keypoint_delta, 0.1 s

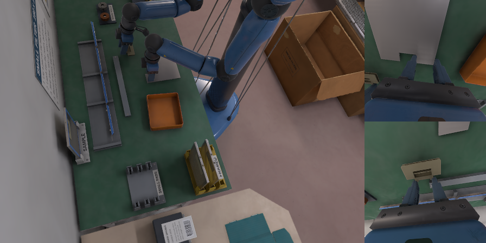R -175 1035 852, -24 97 -8, 28 -1 -96, 35. L -33 1049 720, -6 100 0, 20 1 -98, 43. Base. Camera 1082, 11 90 41, 99 -12 0

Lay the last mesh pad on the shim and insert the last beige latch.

R513504475501500494497500506 L551503512460498522481496488 B500500500
